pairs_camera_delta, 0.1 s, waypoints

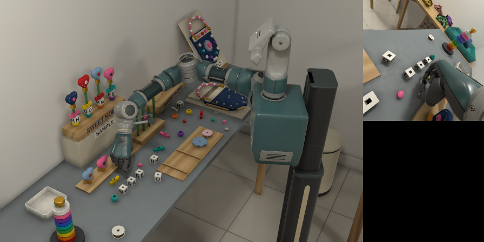R -205 180 1717, 0 82 57, -12 57 -81, 6, tips 18 32 106, 18 62 108, 7 44 66, -10 41 59, -21 40 54. Base. Camera 1155, 0 -82 -57

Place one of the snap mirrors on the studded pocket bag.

position x=+54 y=-52 z=+49 rotation rx=+0.0 ry=-0.1 rz=-0.5 grip=-3 thumb thumb_x=+0 thumb_y=+2 thumb_z=-1 index index_x=+0 index_y=-3 index_z=-1 middle middle_x=+0 middle_y=+0 middle_z=+0 ring ring_x=+0 ring_y=-1 ring_z=+0 little little_x=+1 little_y=+0 little_z=+0 | base forward=+0 left=+0 turn_left=+0.0
